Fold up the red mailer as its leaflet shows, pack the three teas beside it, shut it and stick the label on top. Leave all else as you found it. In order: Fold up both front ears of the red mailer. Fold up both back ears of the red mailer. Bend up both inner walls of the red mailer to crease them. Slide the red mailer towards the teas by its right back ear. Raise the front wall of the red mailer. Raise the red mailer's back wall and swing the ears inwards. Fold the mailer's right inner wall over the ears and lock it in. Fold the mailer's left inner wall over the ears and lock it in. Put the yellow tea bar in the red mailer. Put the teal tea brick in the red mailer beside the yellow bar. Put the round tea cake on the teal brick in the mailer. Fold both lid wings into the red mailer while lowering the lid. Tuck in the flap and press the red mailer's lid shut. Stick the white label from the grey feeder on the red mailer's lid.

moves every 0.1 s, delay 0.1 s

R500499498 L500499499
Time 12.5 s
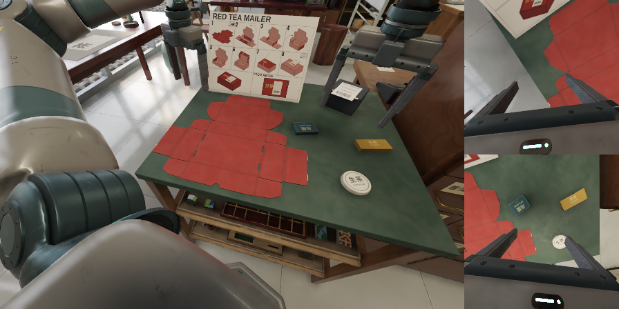C549 R575568340500600500579500439128e619513268 L464579400500600500580500439128e395527353 E537549

B498498504
B493494516
B486489531
B480483546
B475478557
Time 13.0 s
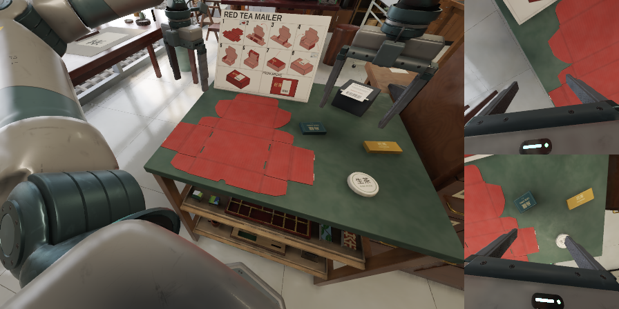C549 R575568339500600500579500439128e620513266 L464579400500600500580500439128e397527355 E537549

L500497497 B472475566
B470473570
R501500500 B470473572
B471474570
B473476564
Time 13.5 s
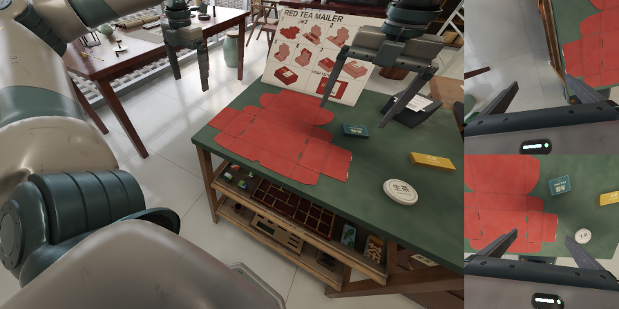C549 R575568340500600500579500439128e621513266 L464578400500600500580500439128e399527357 E537549

B477480554
B482485541
B489491526
B496496511
hold
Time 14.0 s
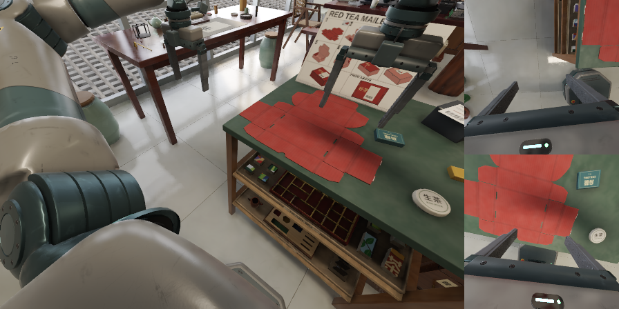C549 R576568340500600500579500439128e620514269 L464578400500600500580500439128e396527354 E537549

hold
hold
hold
hold
hold
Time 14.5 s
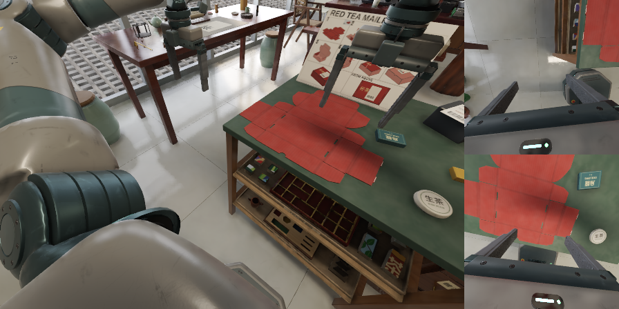C549 R575568340500600500579500439128e619513268 L464579400500600500580500439128e395527353 E537549

hold
E498499
E481494
E452484
E424474
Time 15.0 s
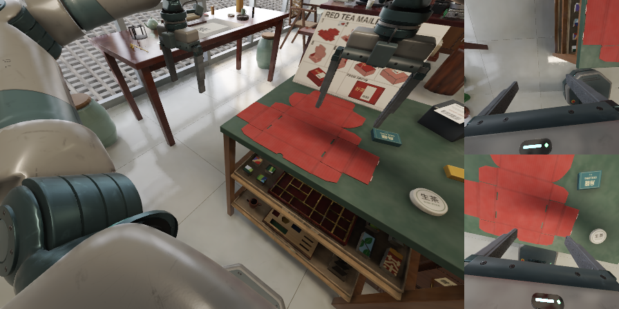C548 R571568342500600500582500442128e618514272 L458579398500600500582500442128e390527348 E535548

E412470
E423474
E451483
hold
hold
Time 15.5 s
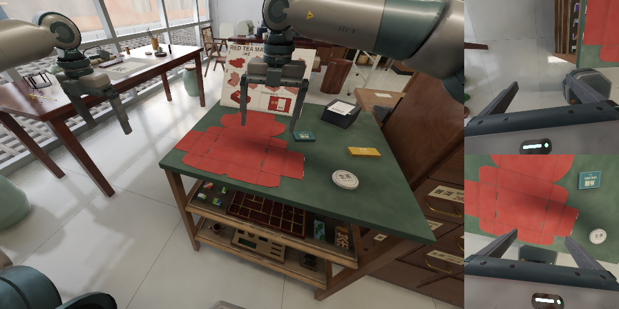C541 R524571359500600500597500476128e593516311 L398582370500600500597500476128e354530299 E514541

hold
hold
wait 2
R502502494 L513499498
R503506488500501501493 L526500497500501499495
R506511481501503502500 L544500495500502499500
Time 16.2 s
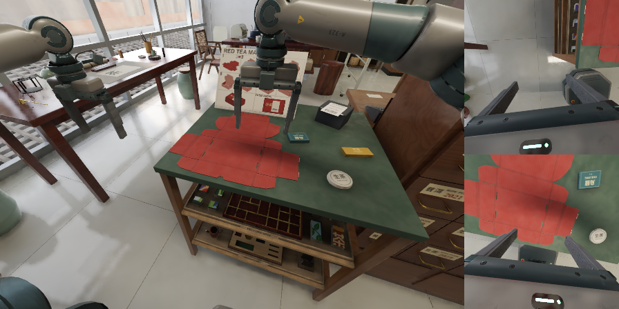C541 R522572359500600500598500478126e593517312 L398582368500600500598500478125e353530296 E513541

R508515477501504502486 L555501494500503499490e517486520
R508517474501504502500 L562501494500503499500e522482524
R507518473500503502487 L564502494500503498490e525480525
R506519474500503502500 L564502494
R506520476500503502489 L564502493500502498490
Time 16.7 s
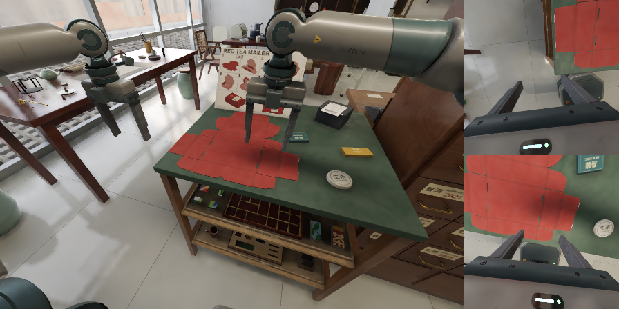C541 R525579349497600501596503473094e601519309 L422583366501600500597498474103e360524305 E513541

R506523479500503502500 L564502493499503498500
R506525482500502502492 L564503494499503498491e535484529
R504528486500502501500 L563506494500503498500e537484528
R503530490500501501497 L560513494500503498490e536489527
R502531494 L546528495500502498500e528501525
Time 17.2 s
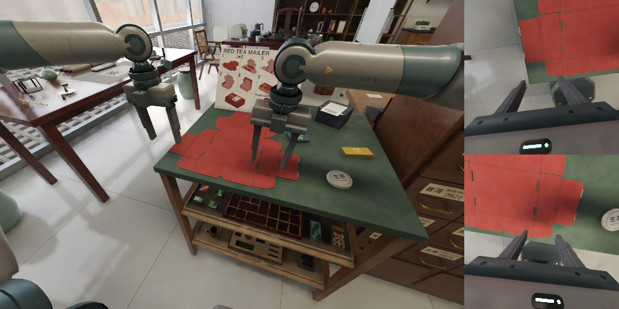C541 R527589341495600502595505469075e609525308 L447585364503600499596497471084e375516317 E513541

R501530497 L531542497e518512521
R500525499 L515543498e509516515
R500519499 L506535498
R500510499 L501520499
L500509498500500499497
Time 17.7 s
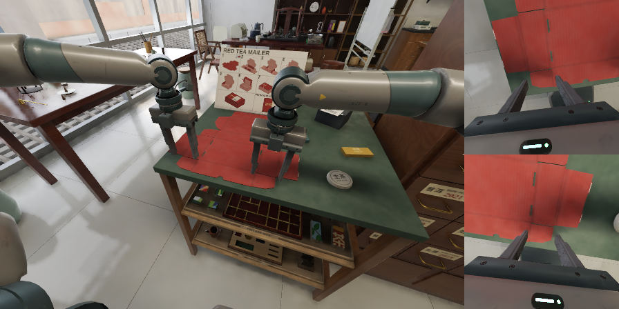C541 R527602340495600502595505469072e610532309 L460601362504600498595495469074e383518324 E513541

L500501499
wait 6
R501499498 L501498498
R501498498
hold
hold
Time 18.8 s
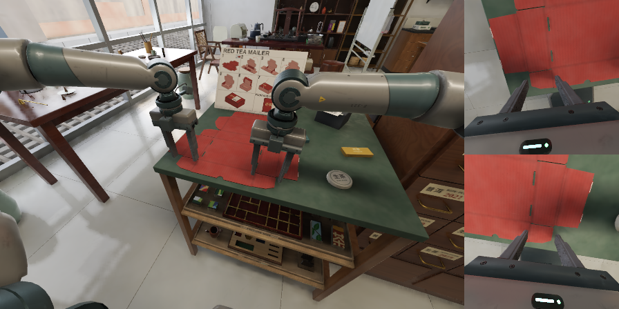C541 R527602340495600502595505469072e610532309 L460602362505600498595494469071e382520325 E513541

hold
R500510500 L500509500
R500520501 L500518501
R500522500 L500520500
R500515500 L501514500
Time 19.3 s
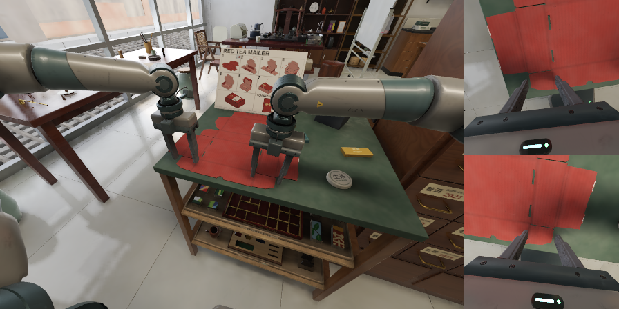C541 R527606341495600502595505469072e610534310 L460606363505600498595494469071e382521326 E513541

R500506499 L501506499501500501500
R500503499 L502501498
R498502500 L503501498
R496502500 L505500497
R494502501500501501500 L506499497
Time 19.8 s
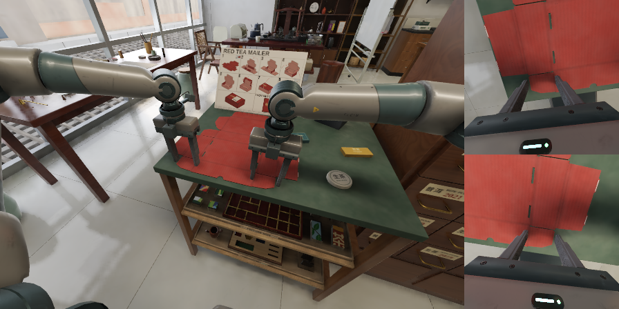C541 R527608341496600501595504469073e609536311 L460608363504600499595496469072e383522327 E513541

R494501501 L507499497
R494497501e497498501 L505495498
R495493500 L504491498
R495486500501500503500 L504485497500501498500
R494480500502500504497 L506480496499501497497e498492496
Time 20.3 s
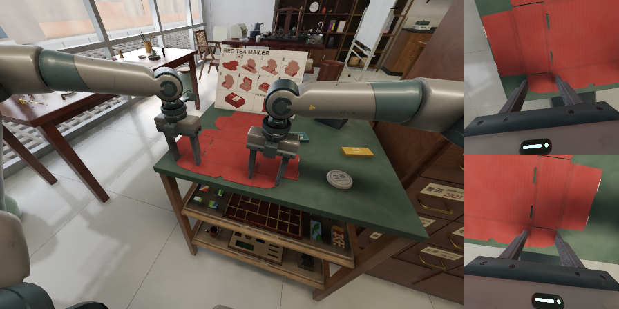C541 R526607341497600501595504468073e608535311 L461607362503600499595496469073e384522327 E513541

R493474501502500505500 L508475496499500495500
R490472502502500506490 L512471495498500493491
R485472504503500508500 L517471494497500492500
R478474506503500510488 L523475492497501491488
R474479508504500511500 L527480491497501489500
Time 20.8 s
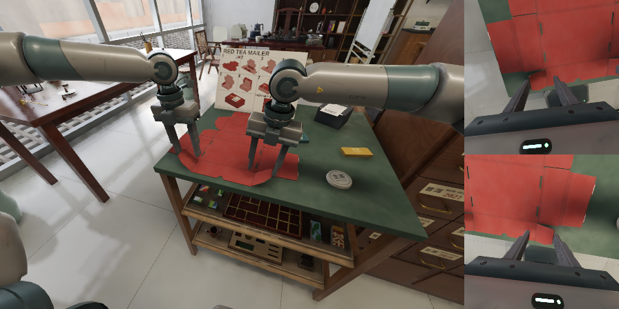C541 R523596342491600503594509468054e608531310 L464596362509600497595490469054e383518325 E513541

R469489510504500513490 L530489489496500488490
R467498510504500514500 L532498489495500486500e500510504
R468508510504500515491 L532507489495500486491e499513505
R472519509504500514500 L529518490495500486500e497519506
R477527507504500512497 L523526491496500488497
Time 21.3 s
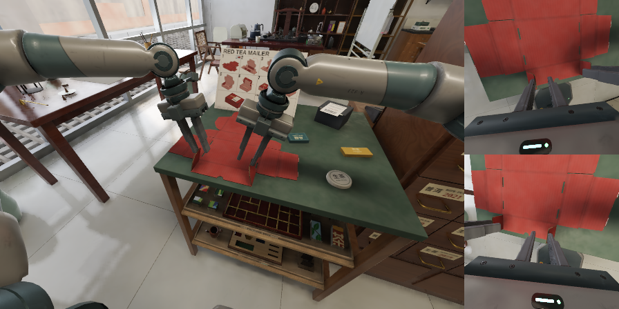C541 R510591347473596509591528470033e607532311 L477592358527596492591472470033e383519326 E513541

R485530505503500509500 L516529494497500491500
R493525501e504520501 L507525496
R500521498 L501520498
R504516497 L498516499
R504510497 L498509500
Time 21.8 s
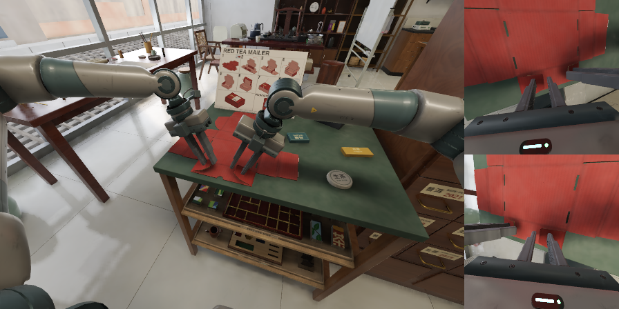C541 R505603348464593512588537471029e609542312 L482603356536593488588463471030e382527328 E513541

R504502498 L498503500
R507491497500500499500 L495490501501500501500
R512482495499500497509 L489481503501500503509
R518476493498500493500 L483476505502500507500e499483494
R525479493497500489512 L477479508504500511511e505479496
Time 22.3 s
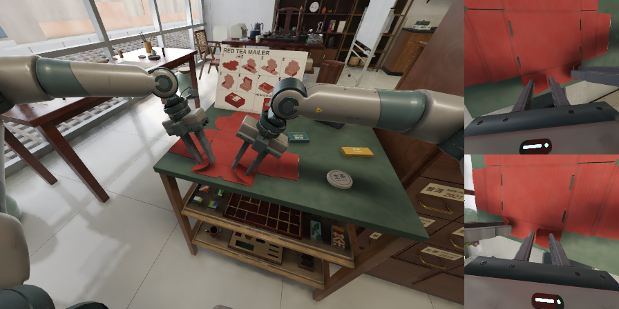C541 R508601347466593511589536471038e611542310 L479601356534593489589464471039e380528326 E513541

R532487502495500485500 L477487519505500515500e515478503
R537495514494500483511 L481494532505500517511e526481511
R535499530495500486500 L492499544504500515500e536487519
R532501541497500490500 L501501550503500511500e541493523
R533502545498500493500 L505501553503500507500e539499523
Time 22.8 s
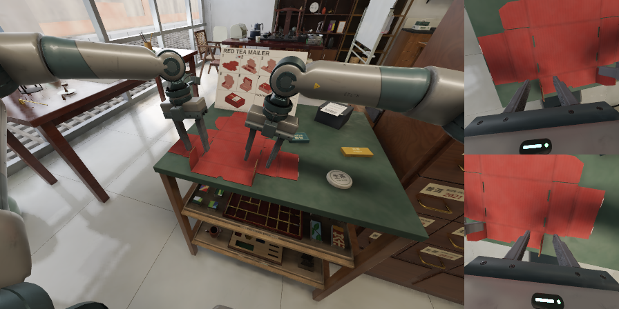C541 R522597353486599504594515469061e608533311 L471597369514599495594485469061e387519328 E513541

R536502543499500495506 L504501555503500505506e538503522
R539502541499500495500 L502502555503500504500e537507521
R540503541500500496503 L502503555502500504503e539510521
R537505543500500496500 L504505555502500504500e541512520
R533508543 L506508552e543515521
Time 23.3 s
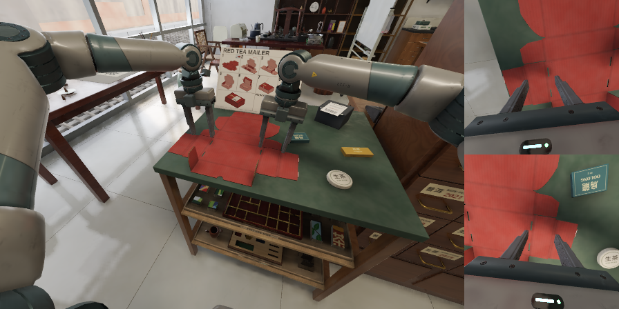C541 R537599372493600501595507469070e605534312 L472598393507600497595493469070e403520337 E513541

R523510537 L508509543
R515509528 L508509531
R507506516501500499500 L506506517
R503502507501500499503 L503502506502500500503
L500499501502500500503
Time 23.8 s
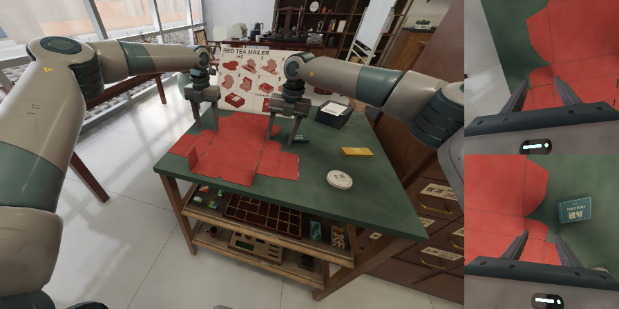C541 R546603385495600501595505469071e600538315 L475602408505600498595495469071e417526343 E513541

R500499499 L500498499
hold
hold
hold
R499502499 L500510498
R499506500 L499520498499499500500
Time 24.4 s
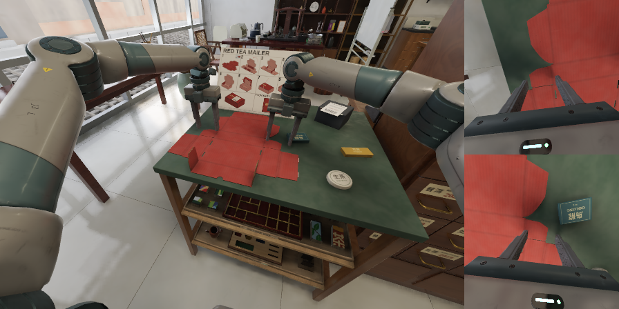C541 R546603385495600501595505469073e599538315 L475602409505600499595495468073e417526344 E513541

R499509500 L499522498
R500509500 L500515499
R500507499
R501505498 L503502498
R501505499 L506501497
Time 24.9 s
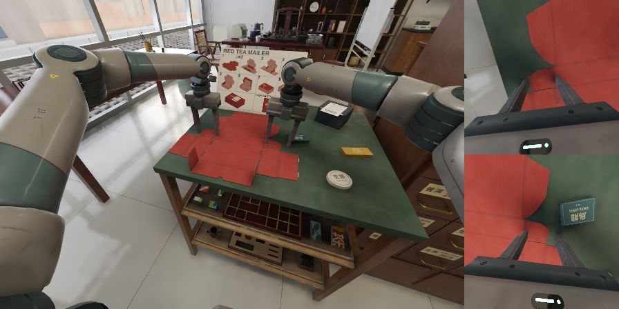C541 R545606386495600501595505469073e599540316 L475608409505600499595495469073e417529345 E513541

R501504499 L509501496
R500505499 L512501495
R501505499 L513501494500501499497e509500502
R501504499 L511501495
R500502499
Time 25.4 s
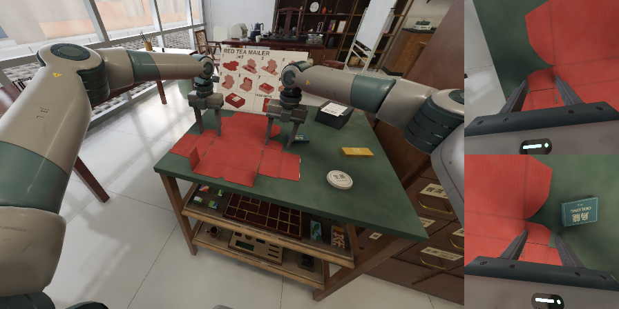C541 R545608386495600501595505469073e599541316 L477609408504600499595496470071e419529345 E513541

R498502500 L506501497499500499500
R497501500 L506501497
R495501501 L507500497
R494500501 L507500497
R494497501501499502500 L506497497
